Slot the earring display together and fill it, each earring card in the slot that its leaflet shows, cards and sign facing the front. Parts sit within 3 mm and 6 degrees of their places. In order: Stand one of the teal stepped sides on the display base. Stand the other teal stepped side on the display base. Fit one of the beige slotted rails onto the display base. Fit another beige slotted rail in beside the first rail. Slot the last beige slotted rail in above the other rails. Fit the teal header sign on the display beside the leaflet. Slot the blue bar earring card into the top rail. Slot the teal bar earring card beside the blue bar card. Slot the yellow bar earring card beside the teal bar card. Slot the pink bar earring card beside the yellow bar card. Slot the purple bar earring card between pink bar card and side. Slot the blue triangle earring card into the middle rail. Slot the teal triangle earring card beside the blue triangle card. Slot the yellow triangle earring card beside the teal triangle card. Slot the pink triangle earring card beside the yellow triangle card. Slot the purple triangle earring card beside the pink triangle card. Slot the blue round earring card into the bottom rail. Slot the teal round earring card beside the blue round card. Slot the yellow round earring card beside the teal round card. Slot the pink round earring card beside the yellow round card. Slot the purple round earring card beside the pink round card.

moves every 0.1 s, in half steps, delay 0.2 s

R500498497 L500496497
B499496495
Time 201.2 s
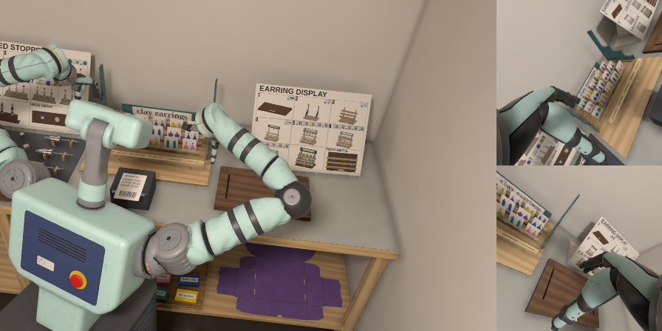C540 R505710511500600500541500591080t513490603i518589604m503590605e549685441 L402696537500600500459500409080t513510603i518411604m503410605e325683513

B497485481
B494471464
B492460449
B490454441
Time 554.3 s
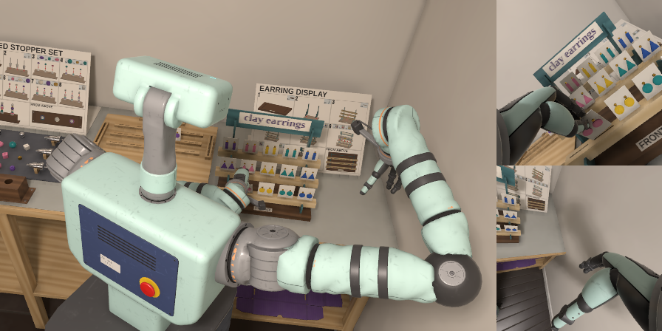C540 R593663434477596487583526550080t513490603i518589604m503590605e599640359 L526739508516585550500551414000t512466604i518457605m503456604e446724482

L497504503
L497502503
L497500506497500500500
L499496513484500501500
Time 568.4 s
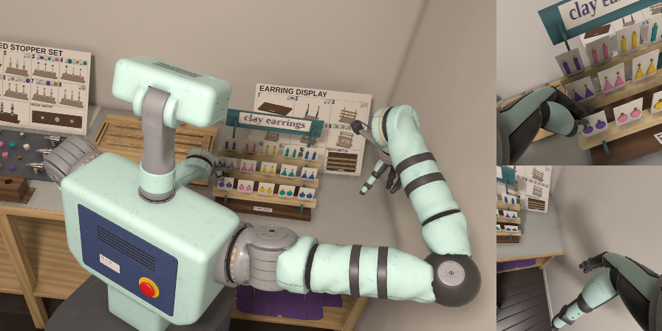C540 R593663434477596487583526550080t513490603i518589604m503590605e599640359 L508742516541590512516505401000t512465604i518457605m503454605e429736467

hold
L496498499
hold
Lt500495499i499503499m500502500
Lt499500500i499500500m500501500
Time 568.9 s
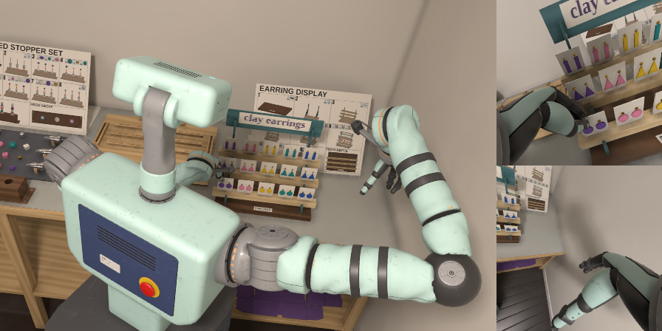C540 R593663434477596487583526550080t513490603i518589604m503590605e599640359 L508742516541590512516506401000t512465604i518457605m503454605e429736467

Lt500501500i500499500m500499500
Lt500501500i501498500m500498500
Lt500502500i501498500m500497500
Lt500503500i500497500m500497500
Lt501505500i500493500m500495500
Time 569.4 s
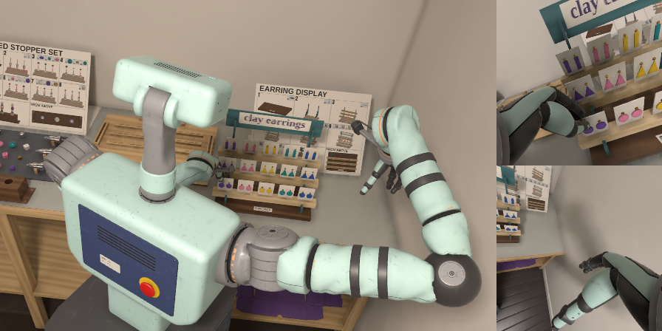C540 R593663434477596487583526550080t513490603i518589604m503590605e599640359 L508742516541591512516506402001t512467604i518455606m503452605e429736467

Lt501505500m500497500
Li500495500
Li499498500
Lt500501500
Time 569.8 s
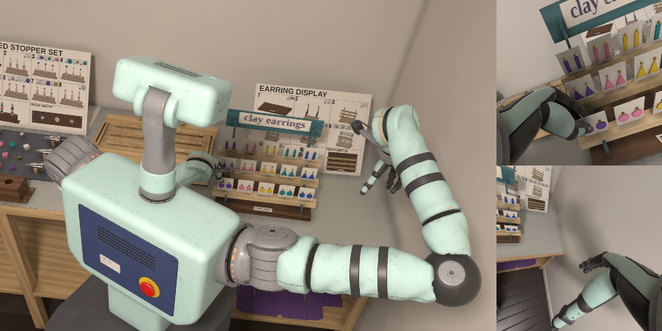C540 R593663434477596487583526550080t513490603i518589604m503590605e599640359 L508742516541591512516506402011t512472604i518449605m503448605e429736467

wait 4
L497498500
hold
hold
L497484500500508500500
L496472501503518500500
L497462500503524500500e483486531
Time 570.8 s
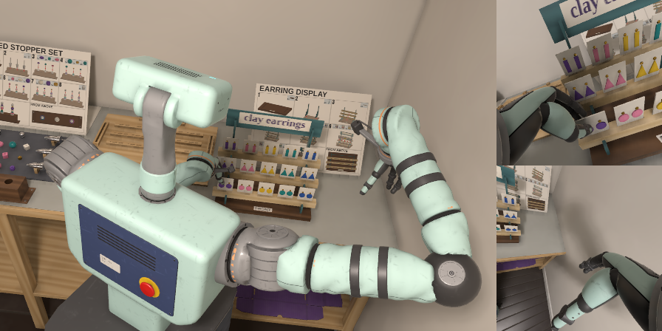C540 R593663434477596487583527550080t513490603i518589604m503590605e599640359 L508741517541591511514506401013t513474604i517447605m503448605e429736468

L501452501501524499500e491484534
L513440507501516501500e527484530
L527430513499506504500e565480526
L547424518496502507500e583464541
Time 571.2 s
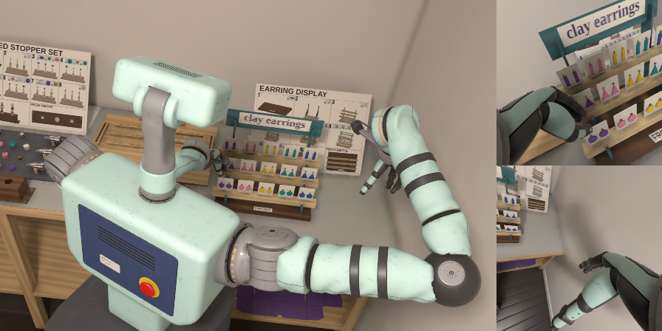C540 R593663434477596487583526550080t513490603i518589604m503590605e599640359 L509731517542591506498508400013t513474604i517447605m503448605e429733474

L562422526496502510500e582438568
L569424530497502511500e578422572
L572426530497502508500e573414565
L576430526497502508500e569404558
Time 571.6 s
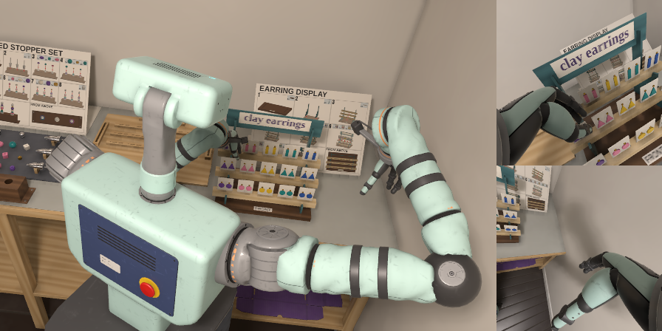C540 R593663434477596487583526550080t513490603i518589604m503590605e599640359 L522715523535594503496504400013t513474604i517447605m503448605e447721487

L579436520497500508500e568400545
L583446502497502508500e564398533
L581460482499502507500e557402523
L555480465e537434511
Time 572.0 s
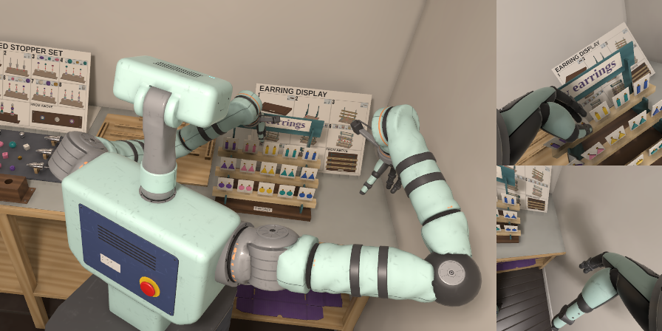C540 R593663434477596487583526550080t513490603i518589604m503590605e599640359 L540702527528596499495501400013t513474604i517447605m503448605e463699497

L527496459500500500500e517470503
L507500473e507490501
hold
hold
